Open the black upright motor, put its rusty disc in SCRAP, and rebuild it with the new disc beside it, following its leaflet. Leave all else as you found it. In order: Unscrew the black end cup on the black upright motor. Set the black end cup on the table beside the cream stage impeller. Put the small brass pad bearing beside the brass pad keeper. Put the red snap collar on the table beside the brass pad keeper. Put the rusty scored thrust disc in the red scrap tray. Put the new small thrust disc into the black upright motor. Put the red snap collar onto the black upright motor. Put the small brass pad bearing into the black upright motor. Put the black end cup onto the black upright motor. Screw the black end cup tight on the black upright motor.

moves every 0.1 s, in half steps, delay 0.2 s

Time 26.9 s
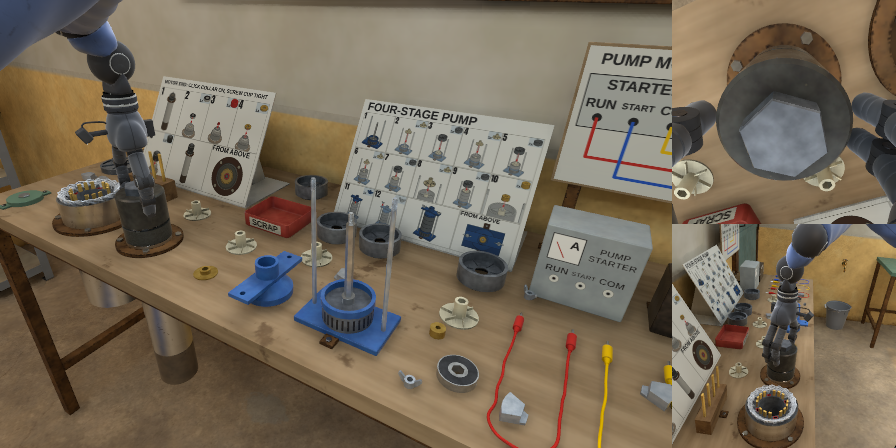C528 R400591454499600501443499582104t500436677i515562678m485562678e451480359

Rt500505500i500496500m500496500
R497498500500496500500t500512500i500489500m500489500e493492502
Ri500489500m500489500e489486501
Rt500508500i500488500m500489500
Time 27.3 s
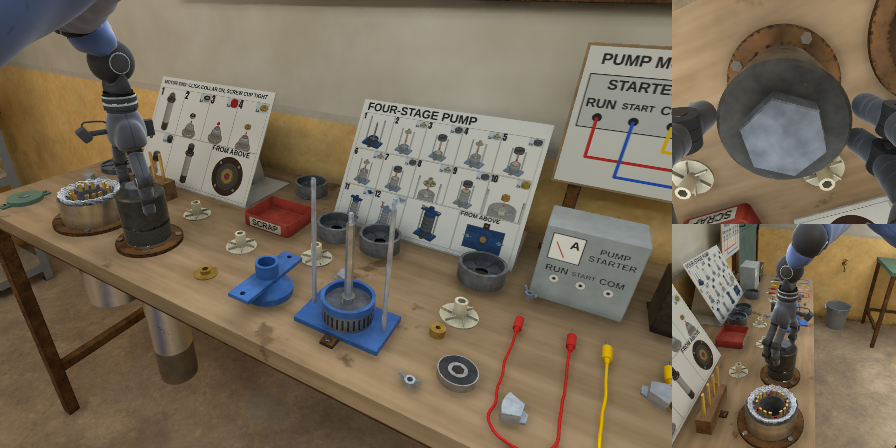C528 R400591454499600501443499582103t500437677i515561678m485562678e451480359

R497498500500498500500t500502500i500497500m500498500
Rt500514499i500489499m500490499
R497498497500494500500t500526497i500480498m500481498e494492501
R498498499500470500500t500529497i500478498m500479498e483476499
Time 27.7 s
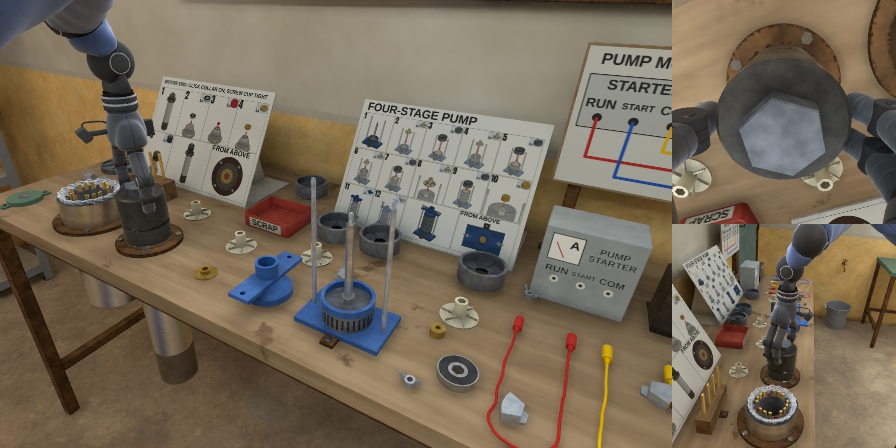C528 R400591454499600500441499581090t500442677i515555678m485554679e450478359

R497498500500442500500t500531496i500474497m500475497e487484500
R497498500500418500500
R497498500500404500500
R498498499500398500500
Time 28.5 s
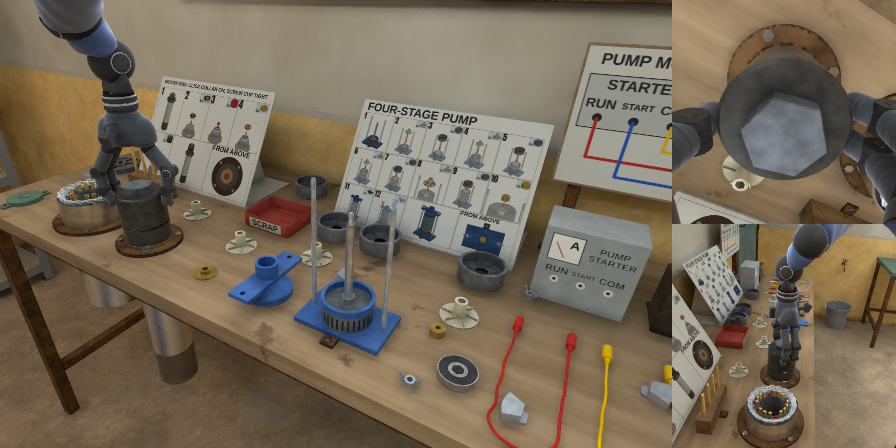C528 R400591454499600500400499502088t500444676i515554678m485553678e443469358

R501496498498394499500
R501496498500392500500
R501496498499392502500e462468499
R503496500499394502500
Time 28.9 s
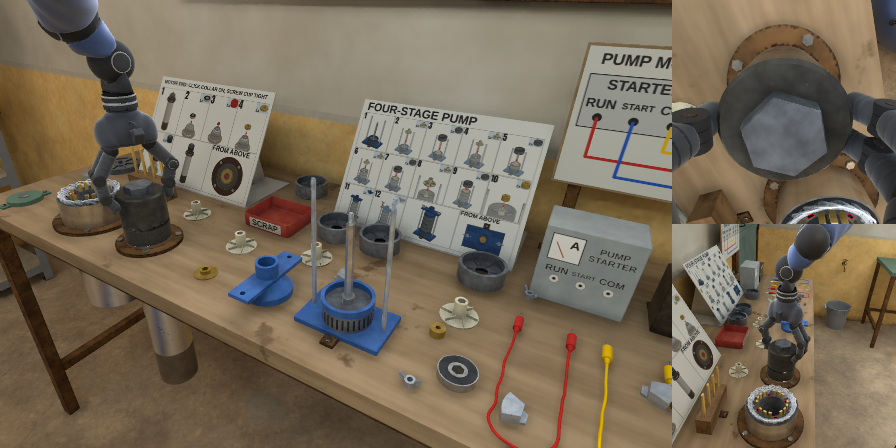C528 R400591454500600499426499433088t500444676i515554678m485554678e435461357

R503496500498394499500
R503496500498392499500e452468502
R503496500497392500500
R504496501497394500500e449470502
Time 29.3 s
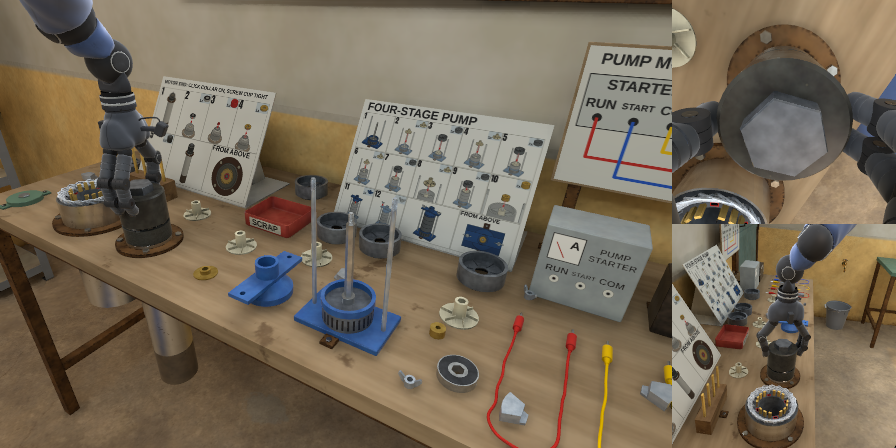C528 R399591454500600500495500400088t500444676i515554678m485553678e427454356

R504496501498394499500
R504492501498392499500
R504490501498392499500e442472504
R503488503498392499500e437472505
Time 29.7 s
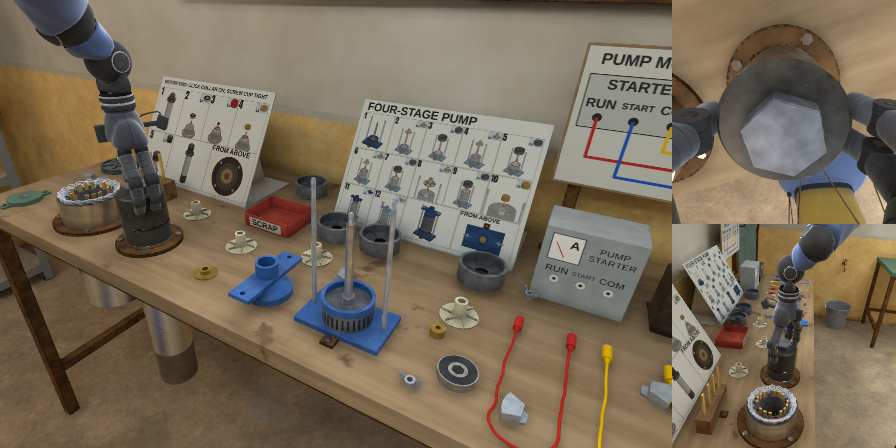C528 R399591454500600501574500432087t500444676i515554678m485553678e415445355

R503484503500394497500e437474505
R503482503500394497500e438476503
R503480503500396497500e439478504
R500478503501428498500e456484503
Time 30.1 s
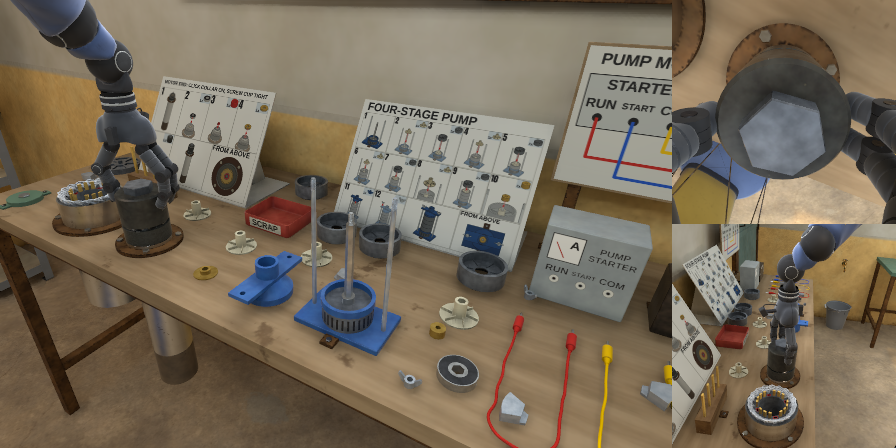C528 R400591453500600500600500494087t500443677i515553679m485553678e406441355

R500482503501470498500e477492502
Re493500502
hold
R500490500
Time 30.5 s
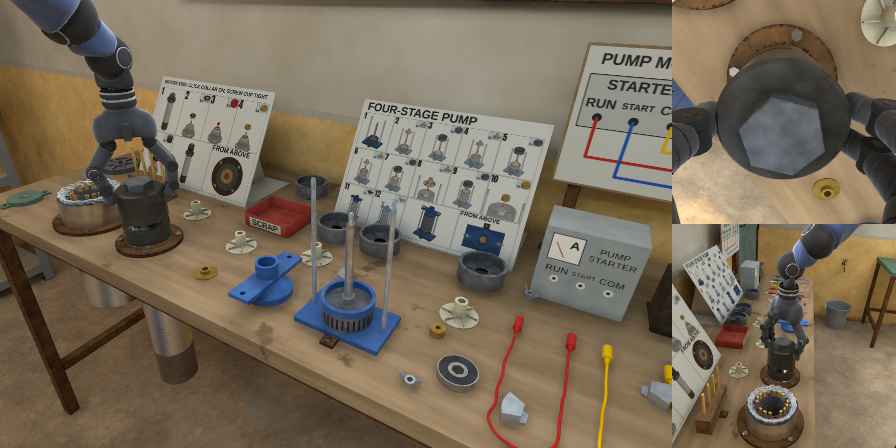C528 R400589454500600501589500545087t500443677i515553679m485552678e397438355

R500482500501500498500e507500498
R499474502e515498492
R499458502e521496484
R500446500501504498500e529496477
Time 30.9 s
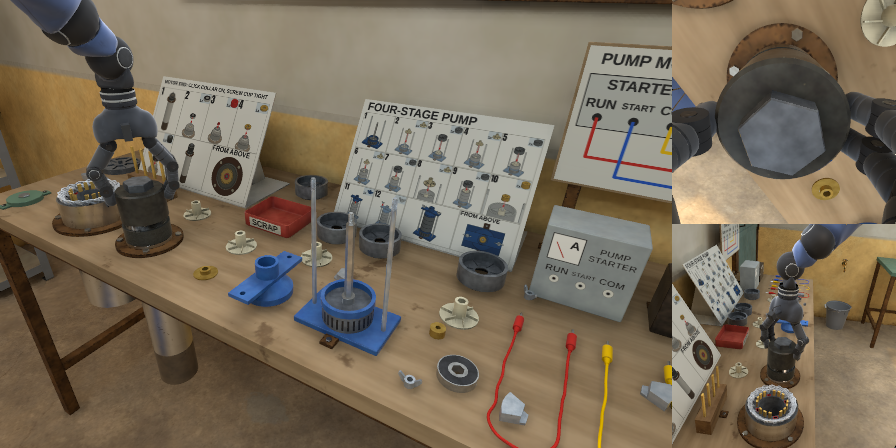C528 R400588454500600500589500545088t500443677i515553679m485552678e398438354

R513434506501534498500e552506478
R534436512500574500500e563516487
R557452522500602500500e564528501
R578470531500612500500e561540514
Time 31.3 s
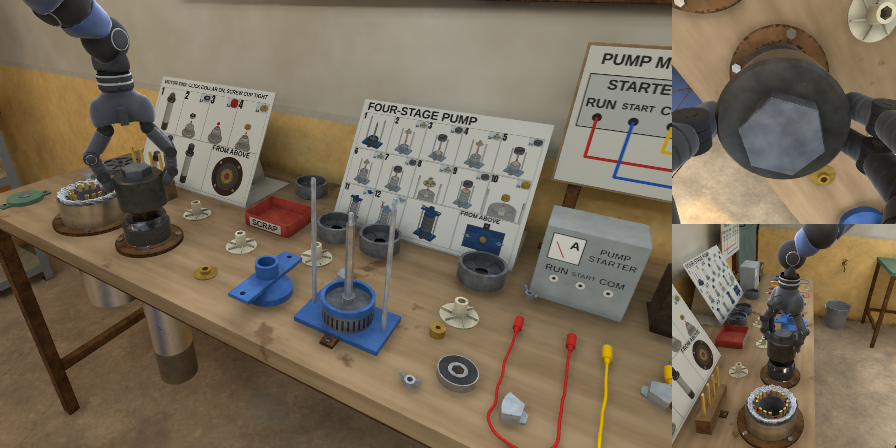C528 R402578455501600501595499530087t500443677i515553679m485552678e408438349

R588488534500614500500e562552525
R593502535501614498500e563560531
R582524529501614498500e566568536
R568548525500614497500e568580541
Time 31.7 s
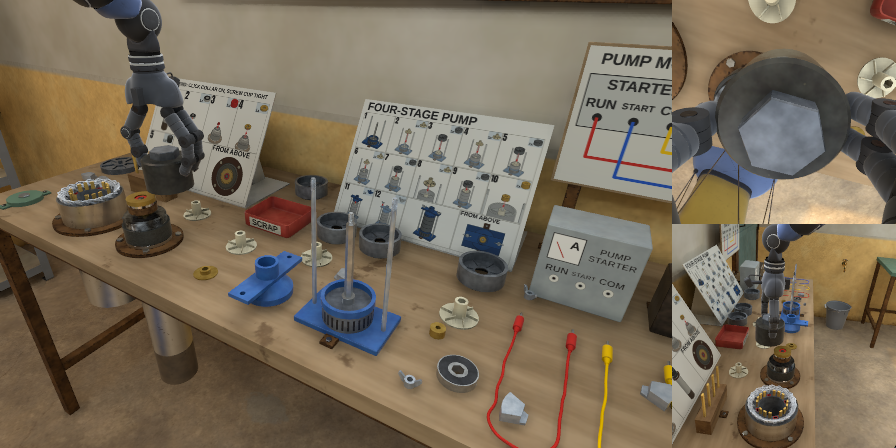C528 R419574461500600500588500452087t500443677i515553679m485552678e421447353

R544572519500612497500e571588540
R522584511500610497500e569592536
R506582505503600497500e562584528
R497568500503584497500e549574522
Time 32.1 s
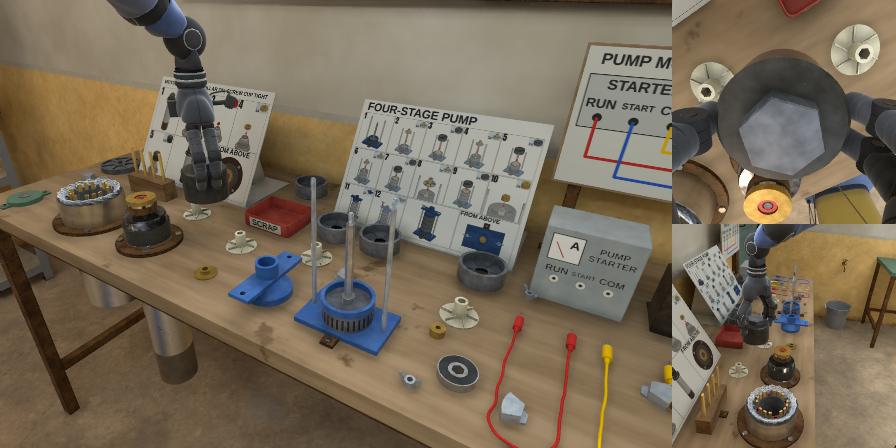C528 R432587466500600499524499403087t500443677i515553679m485552678e436464360

R496550499501558498500e532554518
R494532501500526500500
R496518499
R496508499501500498500
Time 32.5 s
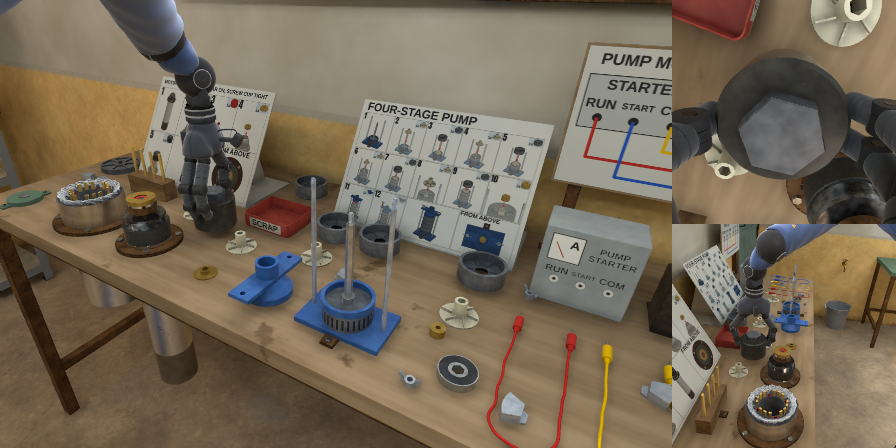C528 R433602467500600499471499404087t500443677i515553679m485552678e444475363

R496502499
hold
hold
R499500502t500516499i500487499m500487499
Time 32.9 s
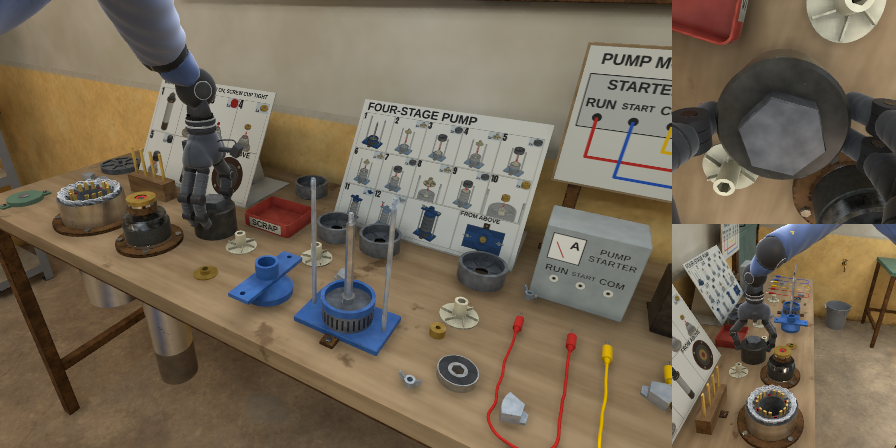C528 R433604466500600500470500405087t500443677i515553679m485552678e445476363

R499498502t500499500i500499500m500499500
Rt500498500i500501500m500501500
Rt500497500i500502500m500502500
R497496500t500497500i500503500m500503500
R497490500t500493500i500508500m500509500
R497474500i500509500m500510500
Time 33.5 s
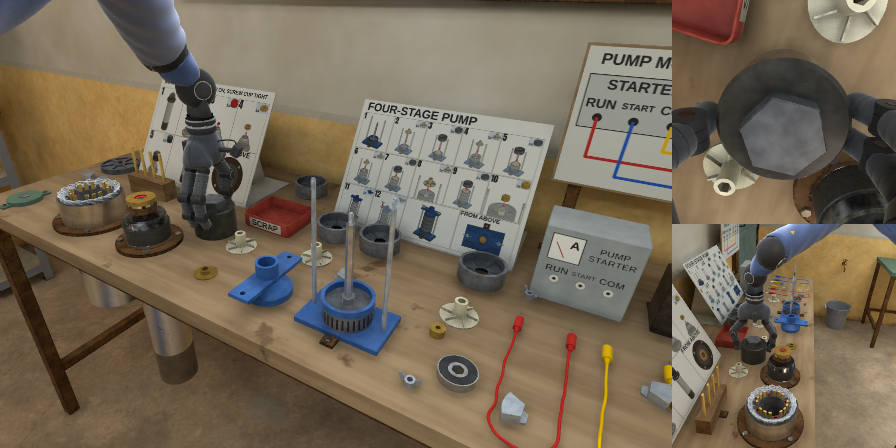C528 R433605467500600500470500405093t500440677i515556679m485556678e445477363

R497456500t500496500i500506500m500507500
R496438499
R494426498500506500500
R478426492500540500500i500500499m500500499
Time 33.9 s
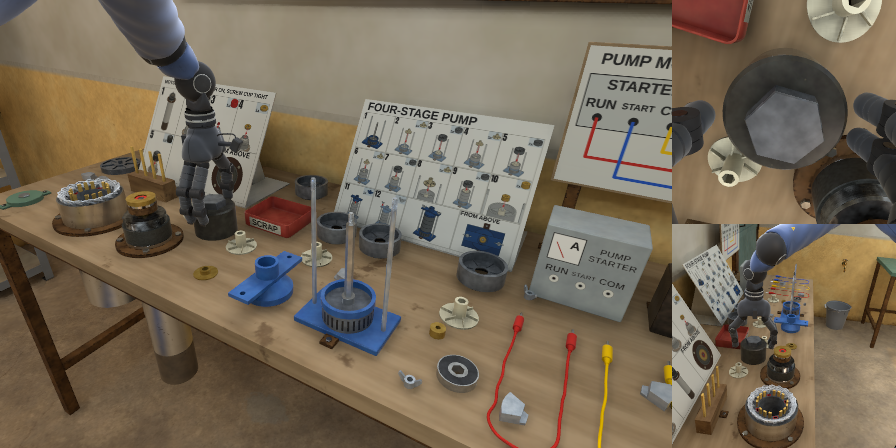C528 R433598467500600500470500405108t500434677i515564679m485565679e443473361

R460436485500576500500
R441458480498592499500
R430476475497592500500
R424488476499588502500
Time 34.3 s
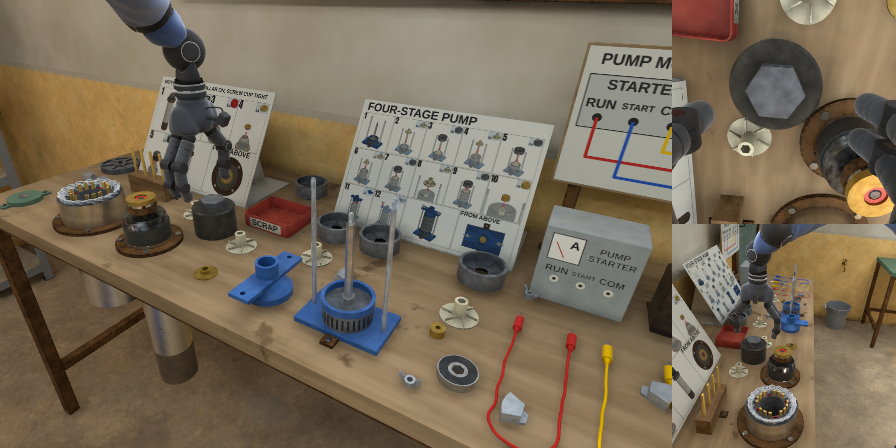C528 R428584465500600500439500421108t500434677i515564678m485564678e445470357

R425496474500584500500
R426504473500584500500
R430508475499584502500
R434514476499584502500e514534514
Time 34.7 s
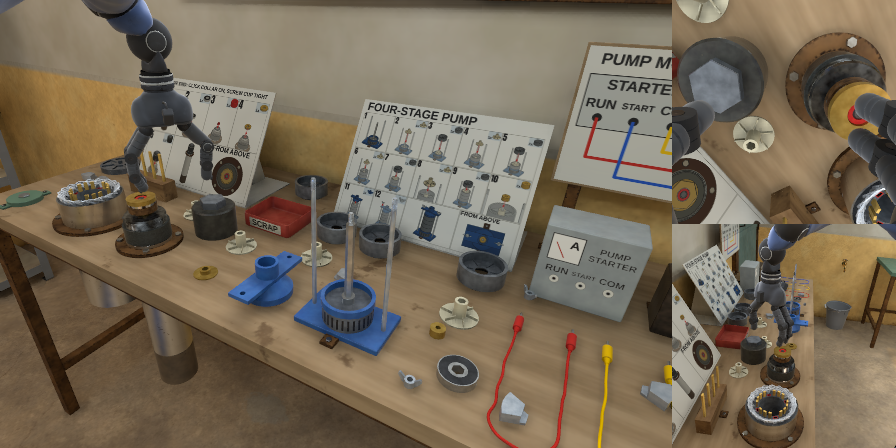C528 R413583459500600500404500473108t500434677i515564678m485565678e449475357

R449520484499586502500e513536516
R465526489500588500500e516542516
R481526495500564500500e511532512
R493522496499530502500e502510507
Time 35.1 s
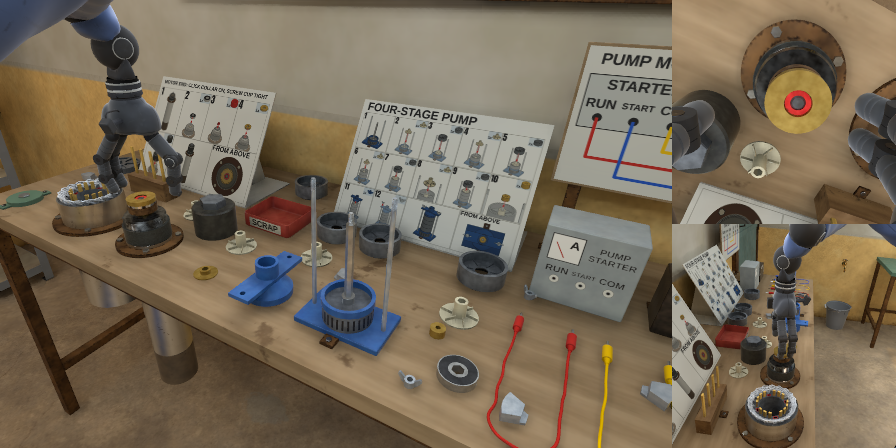C528 R402585455499600500404499527108t500434677i515564678m485565678e452480359

R496510499e499498502
hold
R497500500
hold
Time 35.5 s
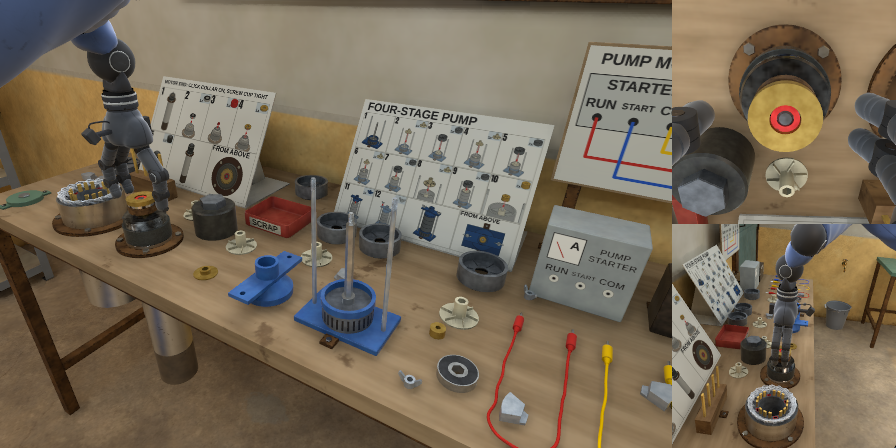C528 R400590454499600500416499554108t500434677i515564678m485565678e452483360

Rt500502500i500498500m500497500
R497496500501498498500t500510500i500489500m500489500
R497496500501496498500t500512500i500487500m500487500e490486500
R497498500500496500500i500487500m500487500e490486500
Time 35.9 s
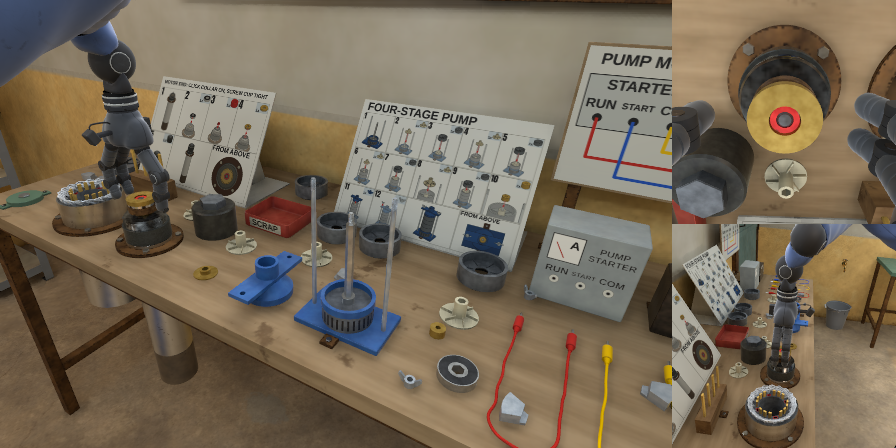C528 R400590454499600500415499553102t500437677i515561678m485561678e452483360

Rt500505500i500488500m500487500
Rt500504500i500488500m500488500
Rt500505500i500488500m500488500
Rt500511500i500488500m500488500
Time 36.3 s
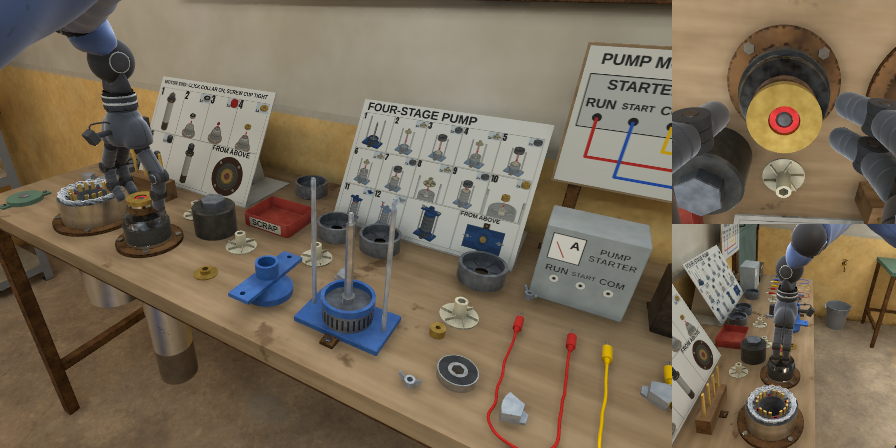C528 R400590454499600500414499552078t500446677i515547678m485546678e451480359

Rt500512500i500488500m500488500
Rt500512500i500490500m500490500
Rt500512500i500502500m500501500
Rt500502500i500498500m500499500
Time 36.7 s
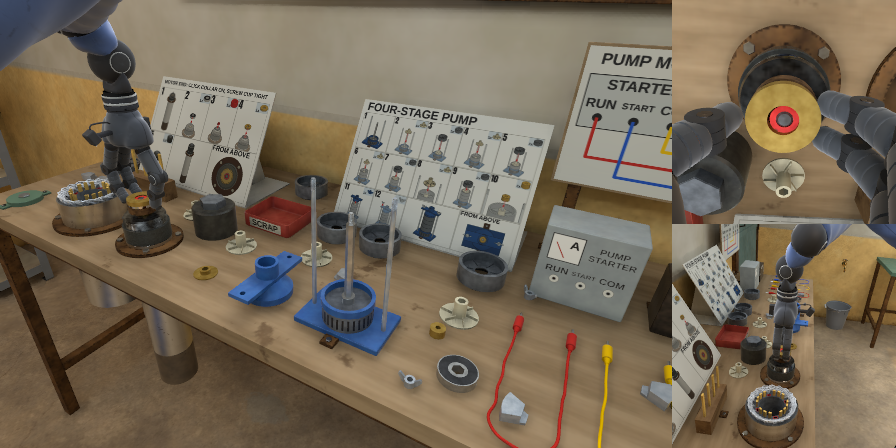C528 R400590454499600500414499552052t500459677i515533678m485533678e451481359

Rt500512497i500489497m500490497
Rt500521493i500478494m500479494
Rt500528491i500475493m500476493
R497492500t500527491e494492501
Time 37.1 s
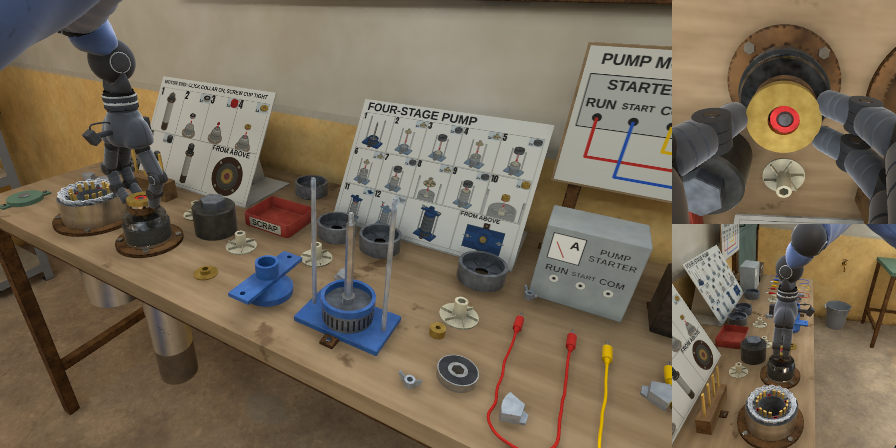C528 R400590454499600500414499552050t500461677i515534678m485533678e451481359

R497484500t500528491i500476493m500477493e487480497
R497474500e478464492
R497468497e472452487
R507466482500478500500e482450475
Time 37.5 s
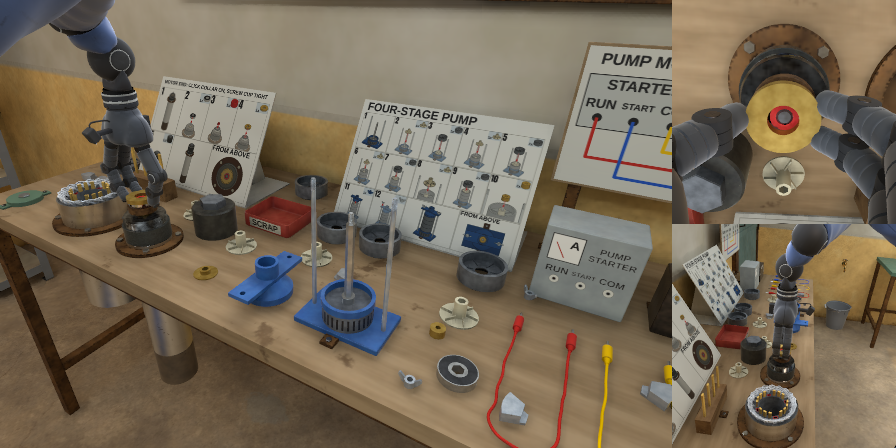C528 R400588454499600500414499552048t500462676i515533678m485532678e449476358

R520470460500448500500e501456454
R538480433500430500500e522462435
R549490413500426500500e535470420
R547516412500426500500e550498430
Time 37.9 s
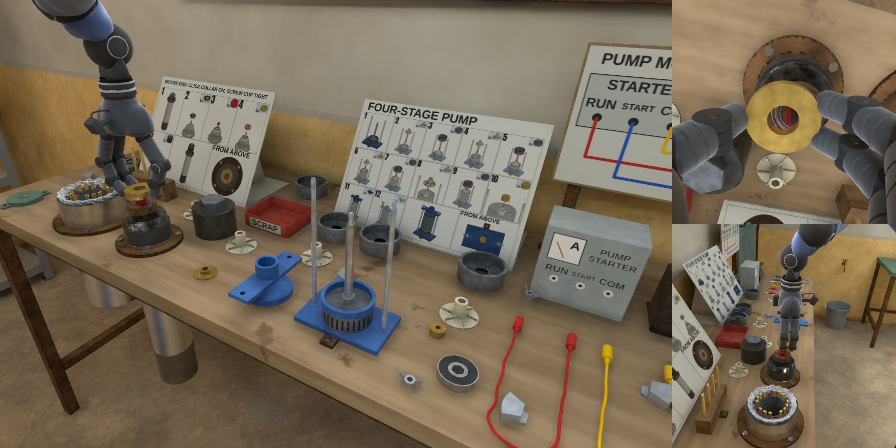C528 R405583446499600500403499523048t500462676i515533678m485532678e448466349

R542546421498426499500
R529578446497430497500
R514594470498438499500
R505592488498458499500e518542522
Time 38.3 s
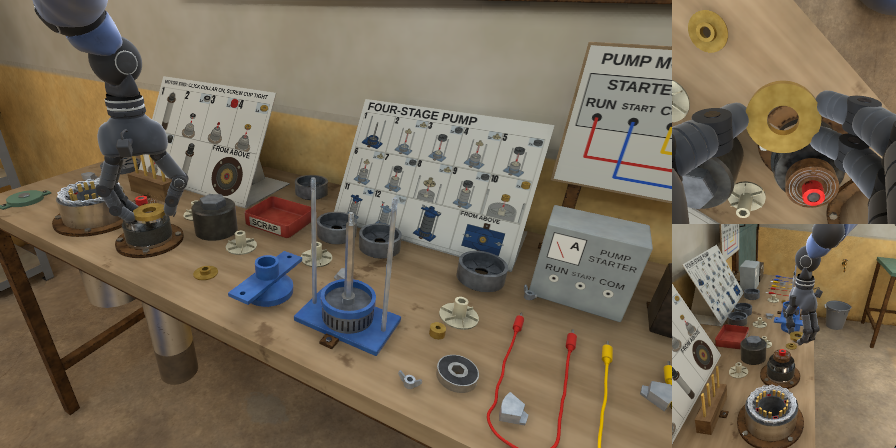C528 R414590432500600500403500476048t500462676i515533678m485532678e456466338

R499578494e514538524
R496554499500496500500e511532522
R498536499
R498520499
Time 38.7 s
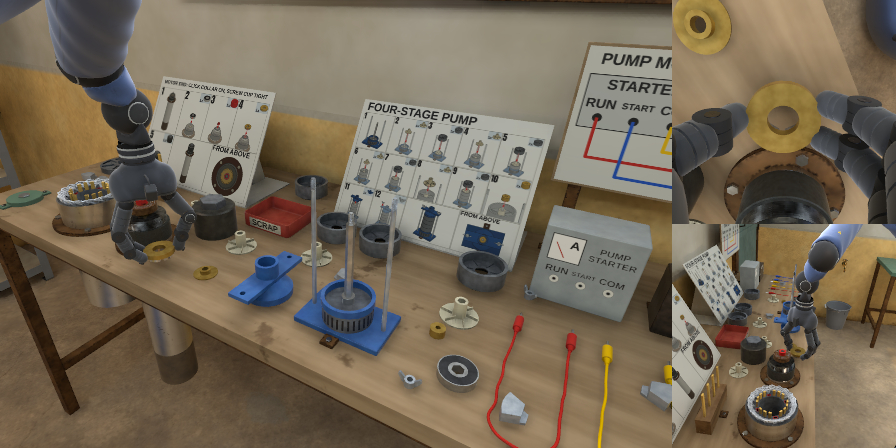C528 R415609429500600499412500453048t500462676i515533678m485532678e461474342

R497512500
R497504500
hold
R497498500
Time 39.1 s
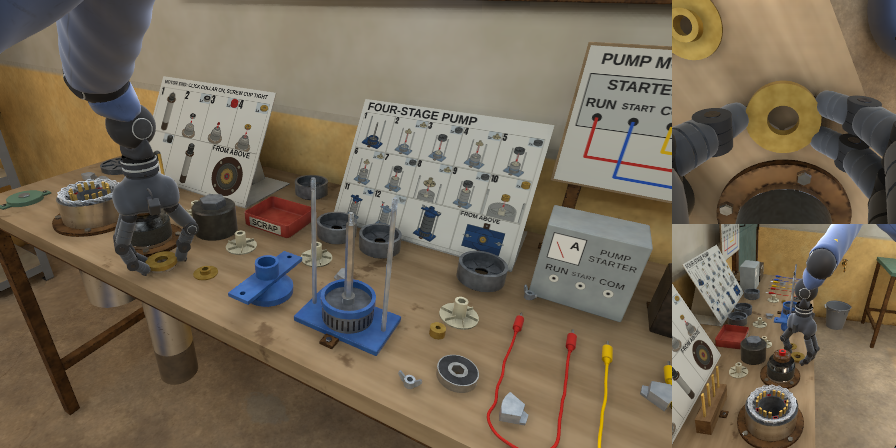C528 R415613429500600500412500453048t500462676i515533678m485532678e462477343

hold
R497500500t500524494i500478495m500478495
Rt500515497i500482496m500483497
Rt500501504i500500502m500500502
Rt500473506i500533506m500534506
Rt500454501i500548502m500549502
Rt500453496i500549499m500550499
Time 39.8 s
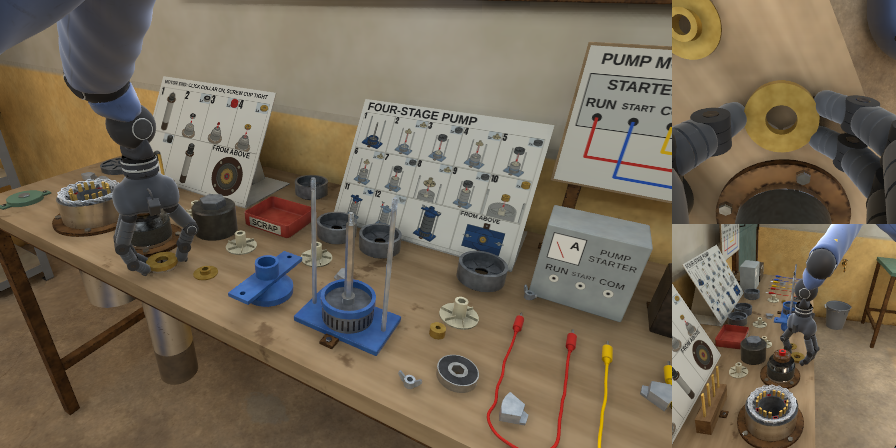C528 R415613429500600500412500453051t500460679i515534680m485533679e462477343

Ri500526497m500528497
Rt500489496i500517495m500518495
Rt500497499i500509497m500515495
R496496499t500499499i500505497m500510495
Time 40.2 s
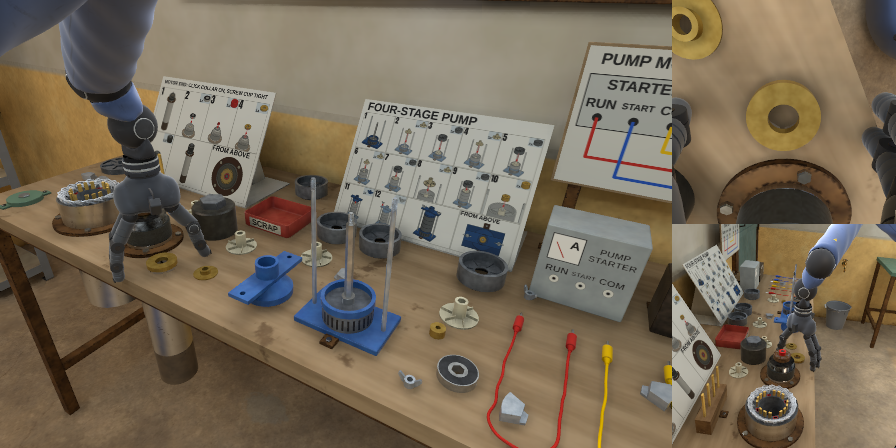C528 R415613429499600499412499453147t500412678i515581681m485581681e462477343

R497484500t500509500i500492499m500492499
R497472500t500511500i500489500m500486501
R497464500t500512500i500489500m500486501
R497460500t500509499i500489499m500487500
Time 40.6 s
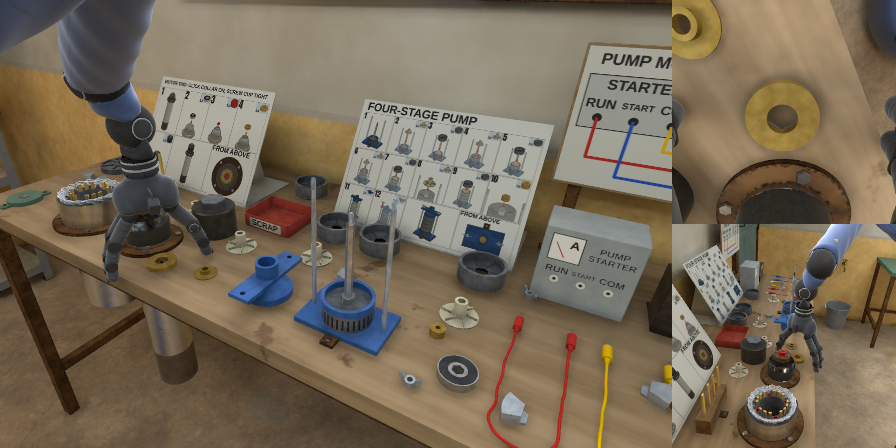C528 R415611429500600500412500453147t500415677i515583679m485585678e461476342

R498452499500504500500t500506499i500490499m500488500e489474485
R498444499500506500500t500505499i500489499m500488500
R496438502500516500500t500506500i500488500m500487500
R494434508498528499500t500507500i500487500m500487500
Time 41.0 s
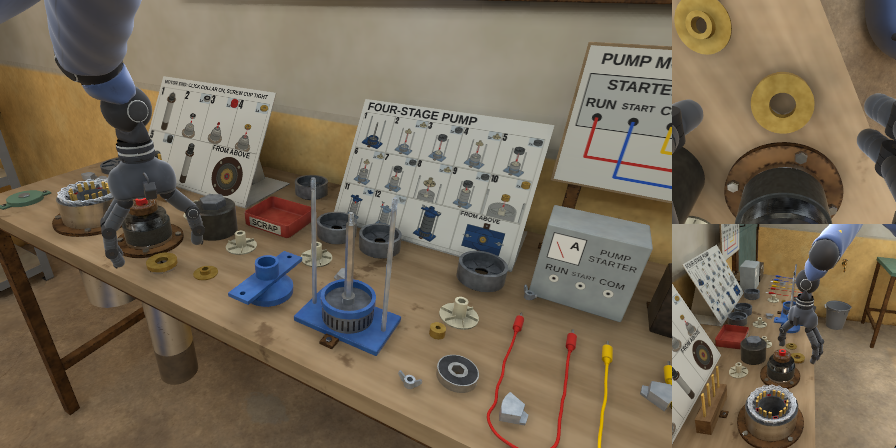C528 R415603429500600500411500455120t500426677i515569678m485569678e459470339

R490436515498536499500t500508500i500487500m500488500
R485440524500542500500t500509500i500487500m500488500
R478450533500544500500t500509500i500487494m500488494e479490519
R474460544500544500500t500510500i500488489m500488490e473494532
